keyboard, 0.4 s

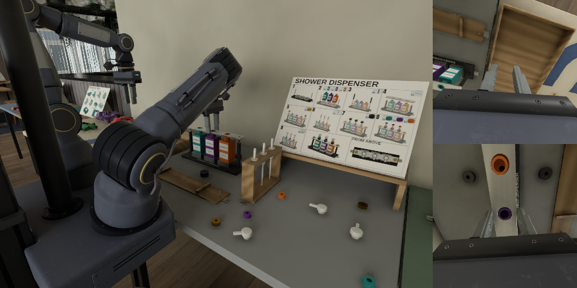R -22 287 969, 4 100 -4, -64 -1 -77, 43. L -364 163 987, 0 100 0, -88 0 48, 29. Base. Camera 444, -1 35 94, 100 2 0

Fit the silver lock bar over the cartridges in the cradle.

R> a1 f7 x10
